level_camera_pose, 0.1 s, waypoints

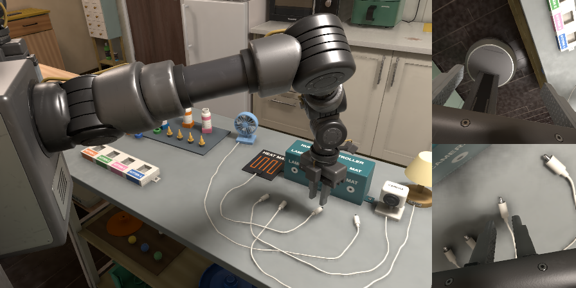R 243 606 702, 0 100 0, 59 0 -81, 24. L -503 299 769, 0 100 0, 96 0 27, 110. Base. Camera 665, -3 52 85, 100 5 0
R561651426500600500559500419024 L374575442500600500596500527110 B500500500

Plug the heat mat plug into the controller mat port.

R561655426500600500559500420024
